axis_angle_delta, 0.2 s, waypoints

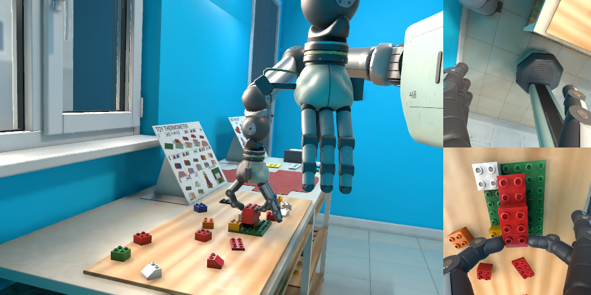R 475 -230 64, 1 0 -100, -96 27 -1, 28, tips 0 -25 128, 23 80 145, 0 21 130, -23 87 141. L 396 290 279, 0 0 -100, 0 -100 0, 126, tips 0 76 145, 23 -74 147, 0 -74 147, -23 -74 147. Base. Camera 501 863 373, 5 -99 -12, -100 -6 5

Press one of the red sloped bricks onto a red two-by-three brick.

right position: -0.1 0.1 0.0; rotation: 0.13 -0.68 0.72 0.1; gripper: 3.0; thumb: 0.0 -0.2 0.0; index: 0.0 -0.1 0.0; middle: 0.0 0.1 0.0; ring: 0.0 0.0 0.0
left position: -0.1 0.0 0.0; rotation: 0.10 -0.99 0.03 0.1
base: 0.0 0.0 0.0
